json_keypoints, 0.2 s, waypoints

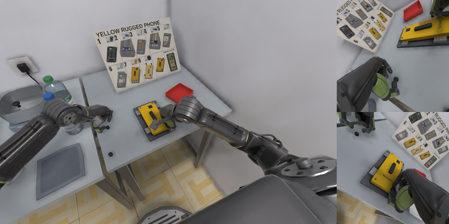R 434 -171 24, 0 -1 -100, 99 11 0, 3, tips 18 34 106, 18 59 108, 6 44 64, -10 42 57, -22 41 51. L 541 67 21, -1 0 -100, -77 63 0, 14, tips 17 -27 107, 17 -68 108, 6 -44 74, -10 -40 66, -21 -39 60. Base. Head -23 49. Camera 94 -31 538, 60 -26 -76, -39 -92 0
{"right": {"points": [433.8, -170.0, 144.4, 422.2, -172.3, 24.4, 444.9, -169.9, 24.4], "thumb": [17.6, 33.6, 106.0], "index": [18.2, 58.8, 107.8], "middle": [6.4, 44.1, 63.5], "ring": [-9.8, 42.1, 56.6], "little": [-21.8, 41.5, 51.3]}, "left": {"points": [541.4, 67.7, 140.7, 527.5, 78.1, 20.8, 553.7, 56.6, 20.7], "thumb": [17.3, -26.9, 106.6], "index": [17.1, -67.6, 108.1], "middle": [6.4, -43.9, 73.7], "ring": [-9.7, -40.3, 65.9], "little": [-21.5, -38.8, 59.6]}, "base": [0.0, 0.0, 0.000], "head": [-0.403, 0.854]}

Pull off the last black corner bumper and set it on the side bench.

{"right": {"points": [433.9, -170.0, 148.2, 423.7, -172.1, 28.2, 443.6, -170.0, 28.2], "thumb": [19.6, 50.2, 96.2], "index": [22.3, 41.9, 96.9], "middle": [6.4, 44.9, 62.6], "ring": [-9.8, 43.0, 55.7], "little": [-21.5, 41.5, 51.3]}, "left": {"points": [541.1, 66.8, 141.4, 527.2, 77.3, 21.5, 553.5, 55.7, 21.4], "thumb": [17.2, -26.0, 106.5], "index": [17.7, -68.3, 107.9], "middle": [6.4, -44.1, 73.6], "ring": [-9.8, -40.2, 65.9], "little": [-21.3, -38.8, 59.6]}, "base": [-0.1, 0.0, 0.000]}
